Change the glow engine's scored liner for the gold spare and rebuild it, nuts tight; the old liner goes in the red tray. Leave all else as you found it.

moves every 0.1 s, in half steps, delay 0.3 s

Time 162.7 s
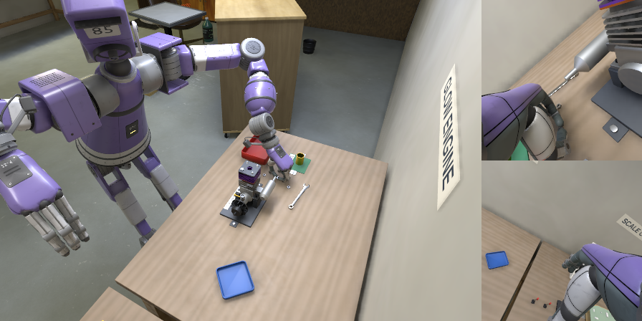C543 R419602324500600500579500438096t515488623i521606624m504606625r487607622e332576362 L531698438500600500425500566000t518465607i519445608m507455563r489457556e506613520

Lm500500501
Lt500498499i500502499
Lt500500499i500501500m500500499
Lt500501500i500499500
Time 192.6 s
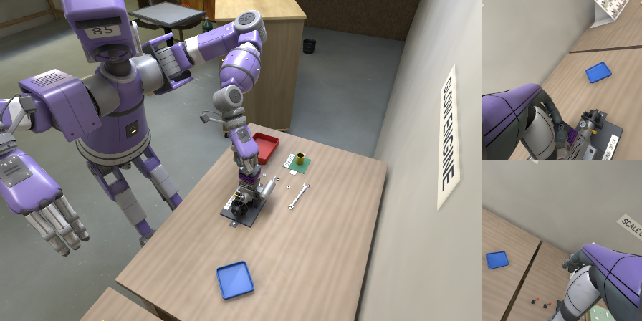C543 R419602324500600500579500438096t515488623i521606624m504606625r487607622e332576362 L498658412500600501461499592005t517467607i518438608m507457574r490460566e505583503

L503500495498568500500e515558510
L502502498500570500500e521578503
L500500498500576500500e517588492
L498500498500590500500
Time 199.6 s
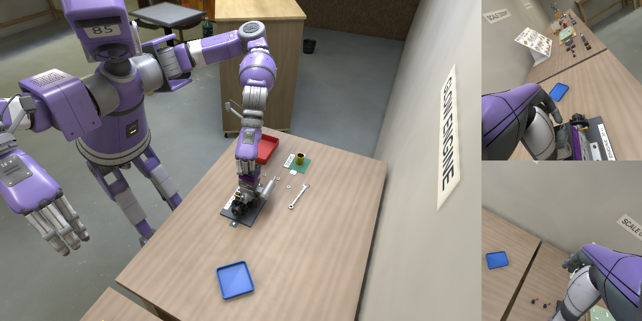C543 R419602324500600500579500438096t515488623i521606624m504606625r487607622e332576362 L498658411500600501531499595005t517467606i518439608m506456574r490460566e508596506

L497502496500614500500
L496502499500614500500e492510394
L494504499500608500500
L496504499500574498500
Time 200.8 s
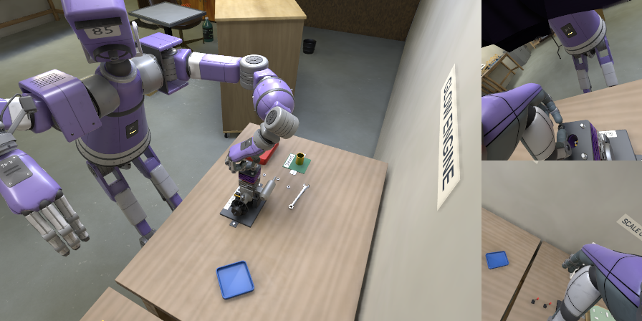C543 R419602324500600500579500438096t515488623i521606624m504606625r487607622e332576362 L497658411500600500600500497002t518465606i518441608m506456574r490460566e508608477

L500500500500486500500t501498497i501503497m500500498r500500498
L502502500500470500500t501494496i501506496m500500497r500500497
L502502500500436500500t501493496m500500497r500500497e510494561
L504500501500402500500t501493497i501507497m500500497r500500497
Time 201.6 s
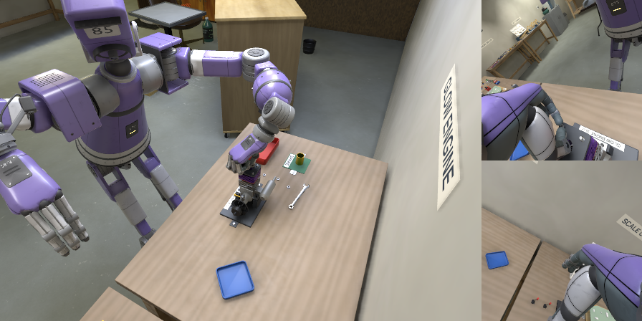C543 R419602324500600500579500438096t515488623i521606624m504606625r487607622e332576362 L498658411501600501580498559000t518464605i518443608m506456569r490460561e510606494

L503502504498414500500m500500497r500499498
L503502504498420500500
L500502502500422500500m500500497r500499498
Re500500500 L500502502500422502500e499496496
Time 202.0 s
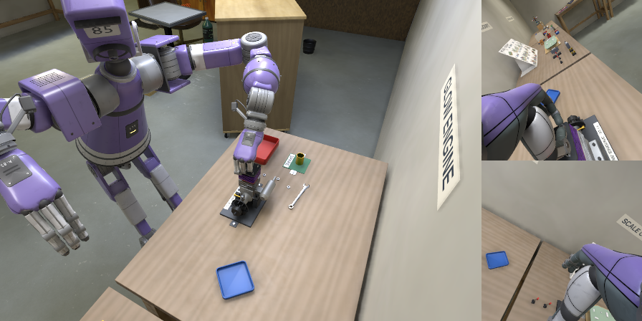C543 R419602324500600500579500438096t515488623i521606624m504606625r487607622e332576362 L498658411500600501521499598000t518464605i518443608m506456566r490459558e509599507

L500502502500414502500
L500502502500408500500
L500502502502400500500
L500502502502388500500e499486405
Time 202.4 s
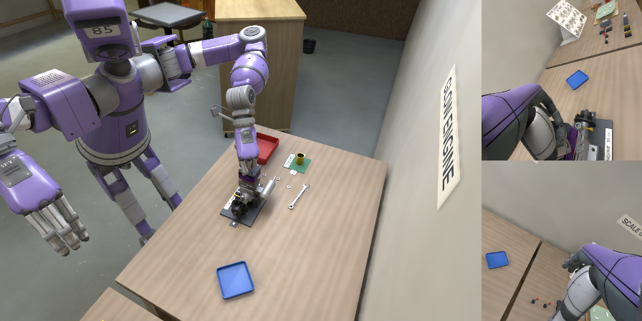C543 R419602324500600500579500438096t515488623i521606624m504606625r487607622e332576362 L498658412499600501464499593000t518464605i518443608m506456563r490458556e508596506

L500502502500390498500
L500502502502410498500
L500502500502428500500e490496429
L500502500502434500500
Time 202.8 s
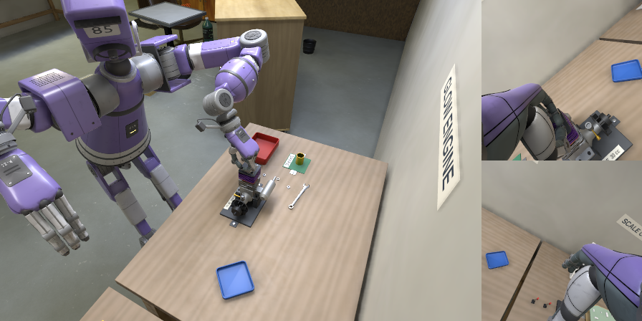C543 R419602324500600500579500438096t515488623i521606624m504606625r487607622e332575362 L498658412499600499410499544000t518464605i519444608m506456563r490458556e508594490

L500502500502436500500
L500502500502436502500e482488444
L500502500502436502500e474458445
Re500500500 L500502500502436500500e466446444
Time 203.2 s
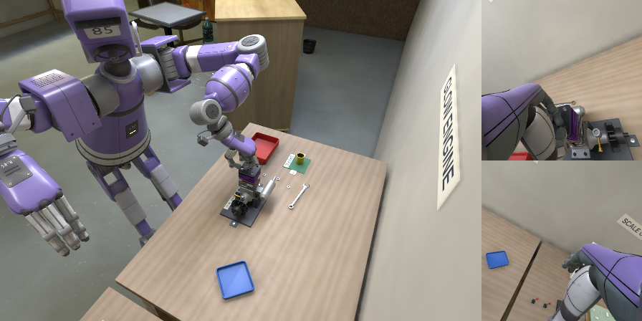C543 R419602324500600500579500438096t515488623i521606624m504606625r487607622e332576362 L497658412500600499400499495000t517464606i519444608m506456563r490458556e506595477

L500502500502436500500e469460452
L500502500502436502500e471476453
L500502500502436502500e474484459
L500502500502436502500e473480463
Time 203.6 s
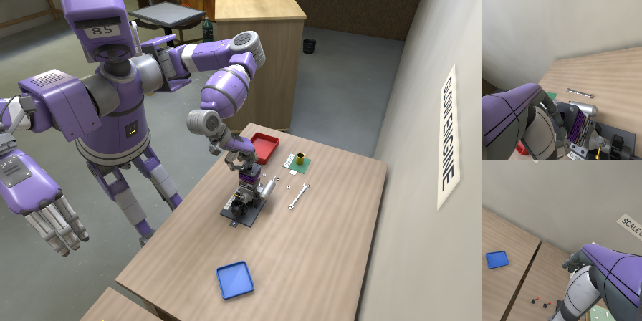C543 R419602324500600500579500438096t515488623i521606624m504606625r487607622e332576362 L497658412500600499412499452000t517464605i519444608m506456563r490458556e500586467

L500502500502434500500e477490467
L500502500502434500500e482498470
L498504500502436502500e461468463
L498504500501436504500e431436449
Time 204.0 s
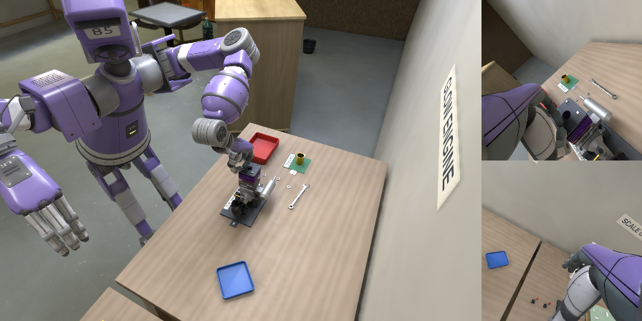C543 R419602324500600500579500438096t515488623i521606624m504606625r487607622e332576362 L497658412501600499447500415000t517465605i519444608m506456563r490458556e495583459

L500502500500448502500e433446455
L502502500500472500500t501493498i501507496m500499500r499499500
L502502500
L500502500498498502500
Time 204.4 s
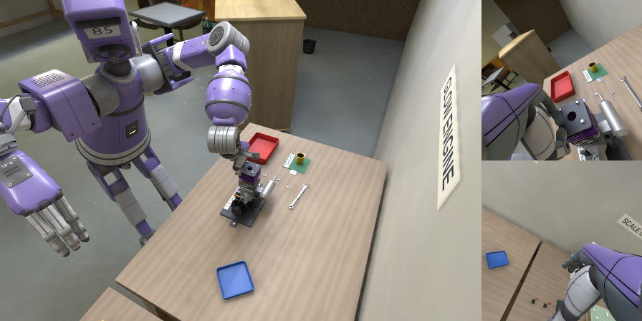C543 R419602324500600500579500438096t515488623i521606624m504606625r487607622e332576362 L497658412500600500482500402000t517465605i519444608m506456563r490458556e484574450

hold
L500502500500500502500
L500500500500500500500
hold
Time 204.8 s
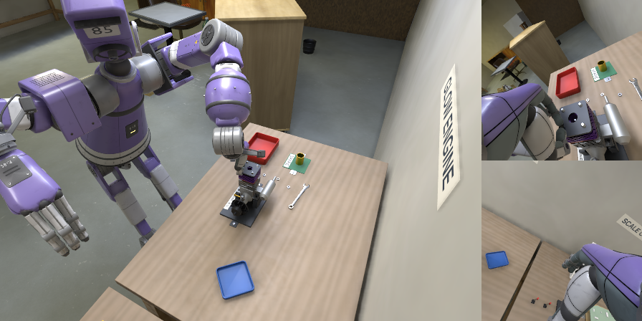C543 R419602324500600500579500438096t515488623i521606624m504606625r487607622e332576362 L497658412501600499486499401000t517465606i519444608m506455563r489457556e483573450

hold
L500502500
Lt501495498i501504497
Lt500499500i500501500
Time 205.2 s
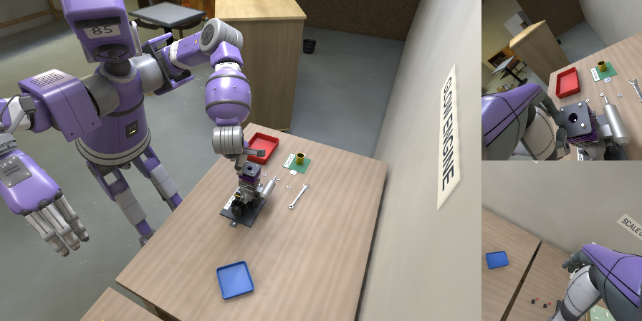C543 R419602324500600500579500438096t515488623i521606624m504606625r487607622e332576362 L497658412502600499486499401000t517465606i519444608m506455563r489457556e483573450

L500504500501502504500t500501500i500499500
Lt500502500i500498500
Lt501503500i500497500
Lt500503500
hold
Lt500500501i499498500m500501503r500501503
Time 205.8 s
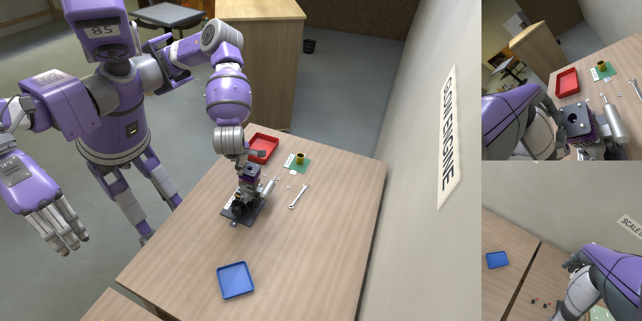C543 R419602324500600500579500438096t515488623i521606624m504606625r487607622e332576362 L497658412501600499486499401003t516466606i519443608m506455563r489457556e484573450

Lt501499501m500501506r500501505
L502498498500506500500m500500506r501501505
L504498497500510500500i500499500m500500506r501501505
L502498498500508500500m500500502r500501505
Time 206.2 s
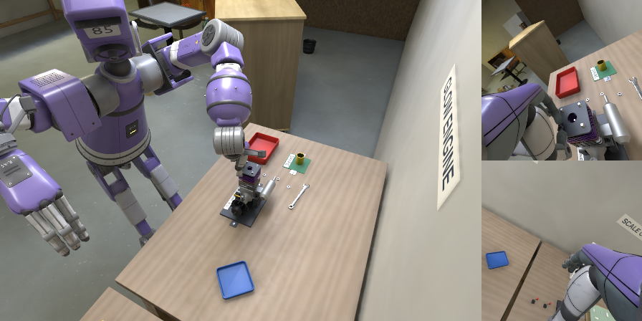C543 R419602324500600500579500438096t515488623i521606624m504606625r487607622e332576362 L497658412500600499486499401006t517468606i518440608m506456565r489458558e484573450

Lm500500502r500501504
Lm500500502
hold
L500500502t500496500i500504500m500500503
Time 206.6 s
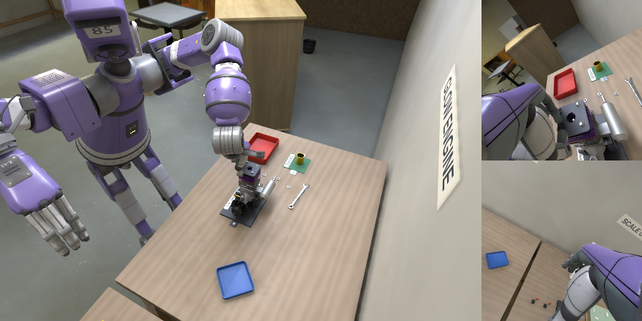C543 R419602324500600500579500438096t515488623i521606624m504606625r487607622e332576362 L497658412500600499481499402005t517468607i518439608m506456570r490459564e483573450

L500500502502500500500t500495500i500505500e509508505
L502500502i501505500e513512506
Lt500502500i501505500e511510505
Li501505500
Lt500500499i500501499
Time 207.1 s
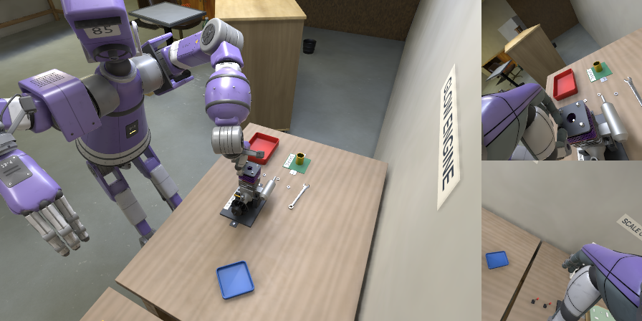C543 R419602324500600500579500438096t515488623i521606624m504606625r487607622e332576362 L497658412500600500481500402001t518465607i518442608m506457574r490459566e485574450

L498500500t501495497i500502497m500500498r500500498
Lt501493497i500503497m500500497r500500497
L500496500t501494497m500500497
L500490500m500500497r500500497
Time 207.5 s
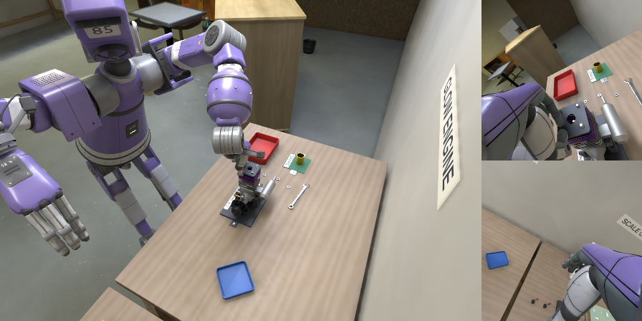C543 R419602324500600500579500438096t515488623i521606624m504606625r487607622e332576362 L498658412500600500481500402001t517466607i519445608m506456574r490459566e485575451

L500484500t500497498i500502499m500500497r500500497
L502476502t500497499m500500497e510498513
L506474503500506500500m500500497r500499498e515500518
L519484509500520500500e515496524
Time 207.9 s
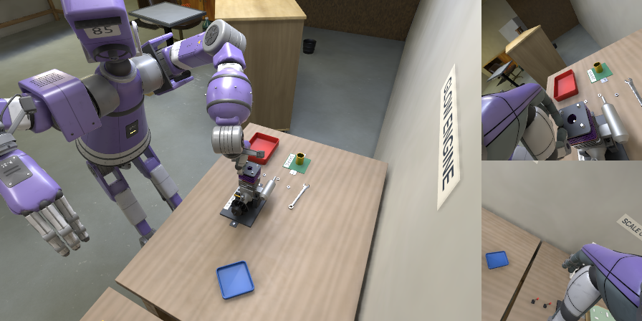C543 R419602324500600500579500438096t515488623i521606624m504606625r487607622e332576362 L497657412500600500481500402000t518465606i519444608m506456570r490459562e485574451

L534494516500534500500e524502531
L552496525500552500500e537504551
L569502533500568500500e546508570
L584508541500586500500i500503499e547502595
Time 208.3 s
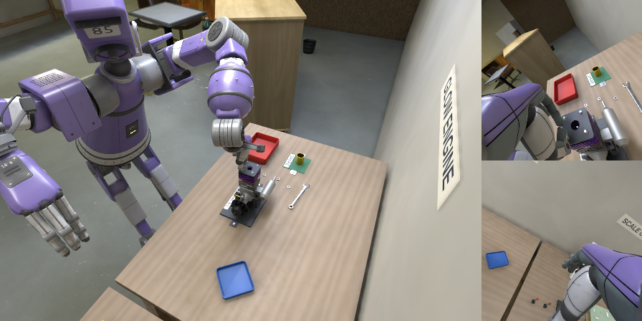C543 R419602324500600500579500438096t515488623i521606624m504606625r487607622e332575362 L500653414500600500471500404000t518465606i519444608m506456567r490458559e489573457

L587518543500596500500t501496498i501504498m500500499r500500499e556524616
L582534541500602500500t501495498m500499498r500499498e558546627
L578552536500602498500i501505498m500499498e552570632
L567570531498602498500t500494497i501506497m500499498r500499498e538582634
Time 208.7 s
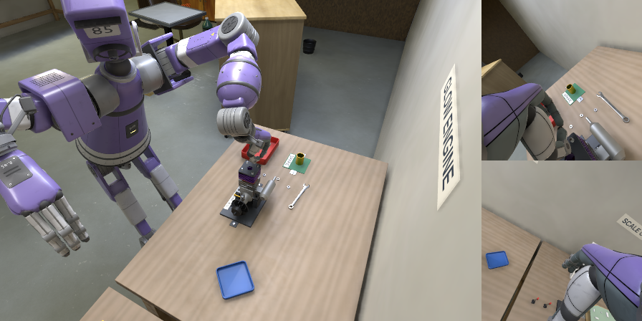C543 R419602324500600500579500438096t515488623i521606624m504606625r487607622e332576362 L515653421499600500426499432000t518465606i519444608m506456567r490458559e500576475

L558586528498602500500m500500498e525590626
L554596529500606500500e508588618
L552594527498602498500e497580597
L548590526498592500500e493562568
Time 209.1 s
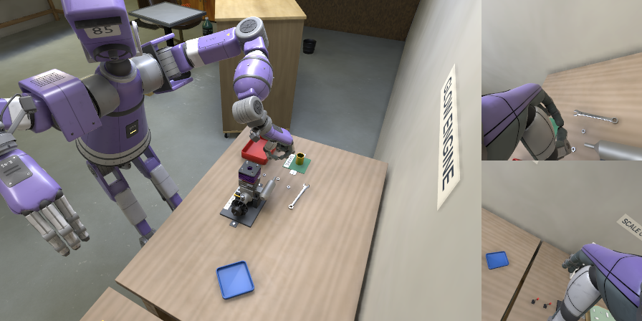C543 R419602324500600500579500438096t515488623i521606624m504606625r487607622e332576362 L532668429499600500400499510000t518465606i519445608m506455564r490457557e508592502

L541578521498578500500e495550537
L532562514498560500500e498534514
L524552511496542501500e499532506
L515544506498522498500e500530500
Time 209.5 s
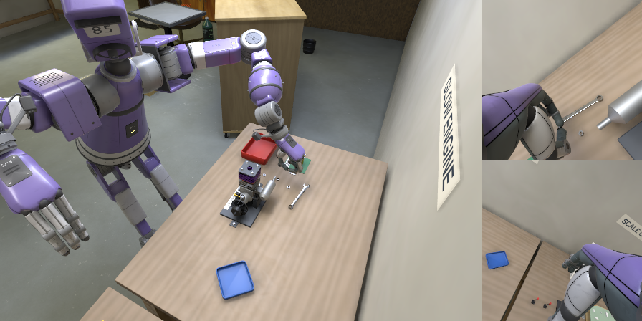C543 R419602324500600500579500438096t515488623i521606624m504606625r487607622e332575362 L541684433499600501424499565000t517465606i519445608m506455563r490457556e507605516

L506540503500508498500
L500532500t501494497
L500524498t501496499i501504498
L500514500t501498499i501503498m500500501r500500501
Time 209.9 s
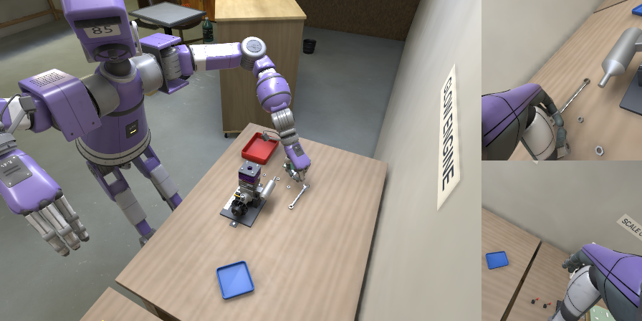C543 R419602324500600500579500438096t515488623i521606624m504606625r487607622e332576362 L545695435500600500443500582000t517465606i519445608m506455563r490457556e507611516

Li500503498m500500502r500501502
Lm500500503
Lt500497499
Lt500498499i500502499m500500501
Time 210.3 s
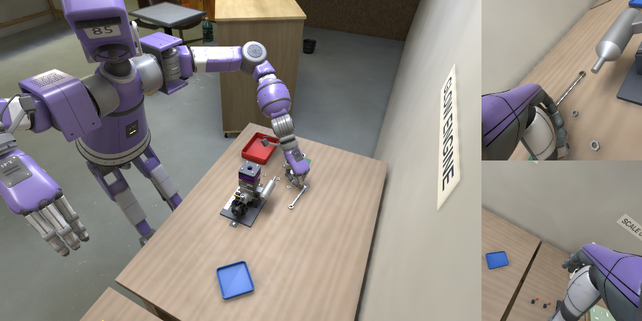C543 R419602324500600500579500438096t515488623i521606624m504606625r487607622e332576362 L545699435500600500443500582000t518465607i519445608m506455564r490457557e508613515

Lt500499500i500501500m500500499
Lt500501500i500499500r500500499
Lt500502500i500498500
Lt500503501i500497500
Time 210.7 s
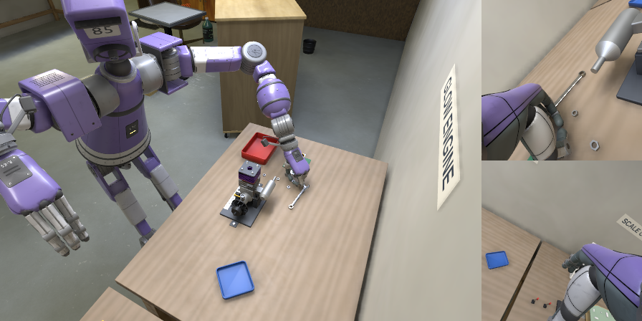C543 R419602324500600500579500438096t515488623i521606624m504606625r487607622e332576362 L545699435500600500443500582000t518466606i519445608m506455566r490458558e508613515

Lt500505501i499493500m500501503r500501503
Lt500502500m500501505r500501505
Lm500500506r500501506
Lm500500506r500501505
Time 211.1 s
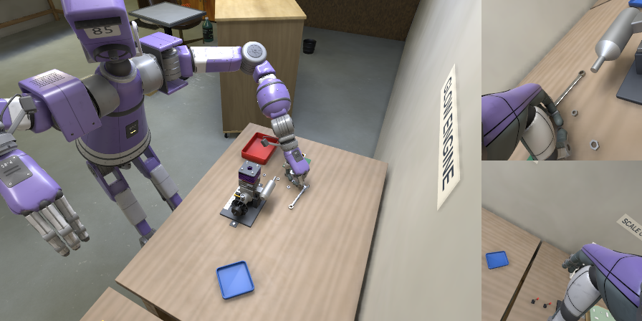C543 R419602324500600500579500438096t515488623i521606624m504606625r487607622e332576362 L545699435500600500443500582006t518469607i518441608m507456565r490458558e508613515

hold
L500496500r500500502
L500484500m500500501
L498472502
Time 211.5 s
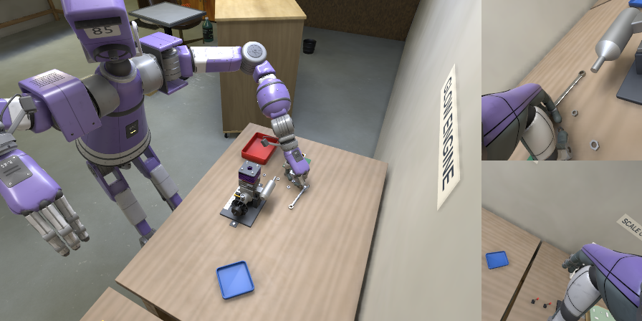C543 R419602324500600500579500438096t515488623i521606624m504606625r487607622e332576362 L545699435500600500443500582008t518469607i518437608m507456572r490460564e508613515

L495462509500498500500
L488458516500494500500
L479452527500488500500
L469448541500484502500
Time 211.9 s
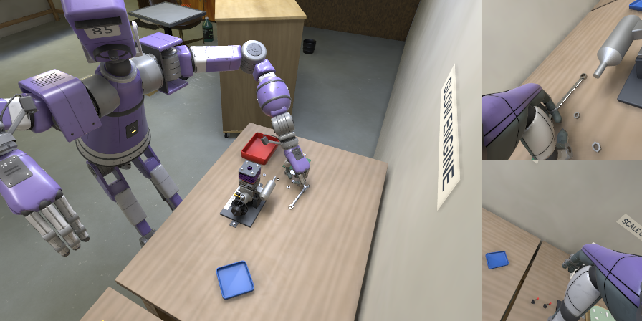C543 R419602324500600500579500438096t515488623i521606624m504606625r487607622e332576362 L545694436500600500443500582008t518469607i518437608m507457574r490460566e507611518

L461438554500480502500
L454430563500476500500
L451426567500474500500
L449422569500472502500
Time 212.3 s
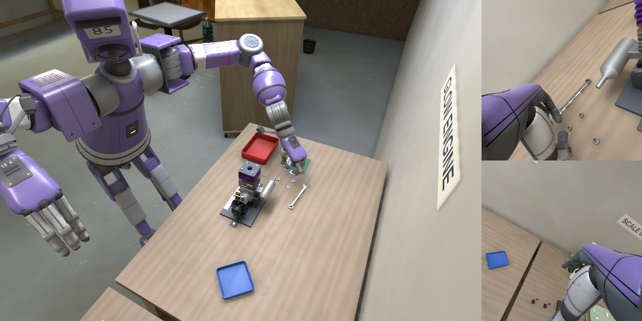C543 R419602324500600500579500438096t515488623i521606624m504606625r487607622e332576362 L540684442500600500436500576008t518469607i518437608m507457574r490460566e502608530

L449422569500472502500
L452428565502474502500
L457434558502478502500
L464448547502482502500
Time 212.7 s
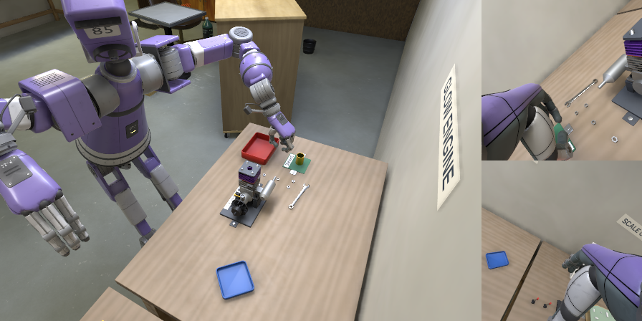C543 R419602324500600500579500438096t515488623i521606624m504606625r487607622e332576362 L530668456500600499422501563008t518469607i518437608m507457574r490460566e492608547

L473460536500486502500
L481472525500490502500
L492486513
hold
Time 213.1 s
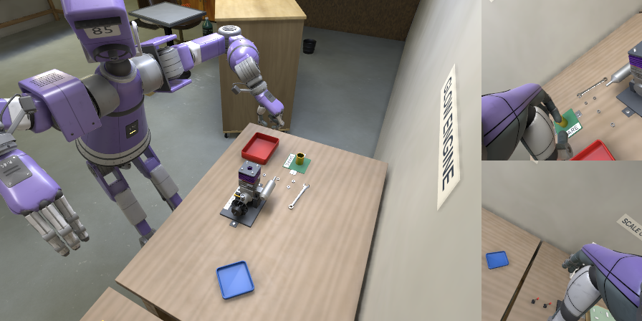C543 R419602324500600500579500438096t515488623i521606624m504606625r487607622e332576362 L521655468500600500413500550008t518469607i518437608m507457574r490460566e483610555

hold
hold
Lt500501502i500498503m500500502
Lt500510511i498488513m499500514r500502508
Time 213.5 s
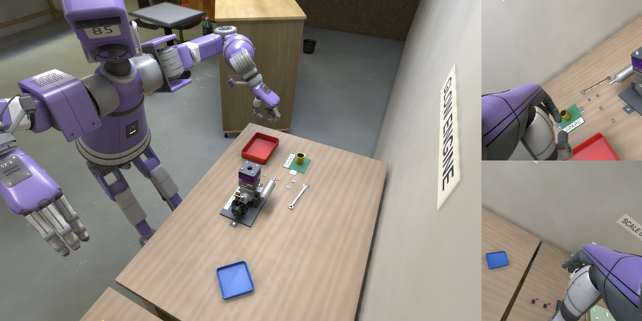C543 R419602324500600500579500438096t515488623i521606624m504606625r487607622e332576362 L519653470500600500412500547008t518469607i518437608m507457574r490460566e482610556

Lt501524517i498473517m498483537r499498529
Lt500535514i502464511m498452547r498469552
Lt499529506i503475503m498441534r498441545
Lt497518499i503487498m500455512r499443524
